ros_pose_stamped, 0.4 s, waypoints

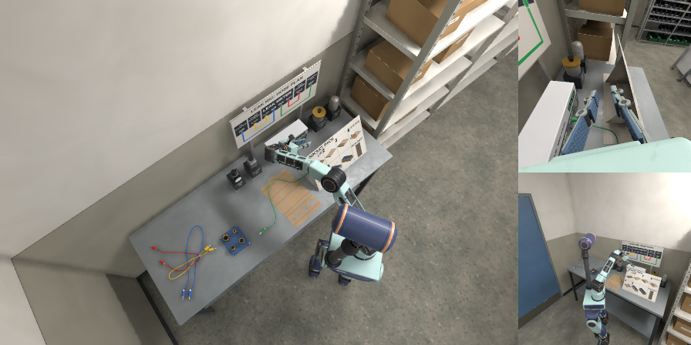R 494 426 1157, 66 -53 -54, -41 -85 32, 28. Base. Camera -347 354 2737, 35 16 -92, 28 -96 -6
pose: {position: {x: 0.4943, y: 0.4257, z: 1.1566}, orientation: {x: 0.868, y: -0.122, z: 0.414, w: 0.245}}
gripper: {position: 0.0284}
base: {forward: 0.0000, left: 0.0000, turn_left: 0.000}

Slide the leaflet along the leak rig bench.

pose: {position: {x: 0.5458, y: 0.3390, z: 1.1854}, orientation: {x: 0.890, y: -0.170, z: 0.261, w: 0.333}}
